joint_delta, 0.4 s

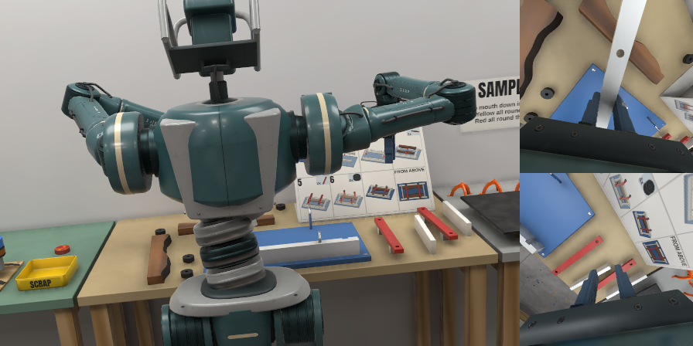R joints 134 82 -129 104 -83 94 -47, 385 -448 1108, -1 1 -100, 92 -40 -1, 31. L joints 111 29 -118 117 -86 55 112, 394 57 1037, 10 -18 -98, 46 -86 21, 24. Torso joints 492. Base. Camera -1257 -45 1550, 96 -2 -26, -4 -99 -9

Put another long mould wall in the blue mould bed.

R361549546377447418659500 L460405555420582555190477 B500500500
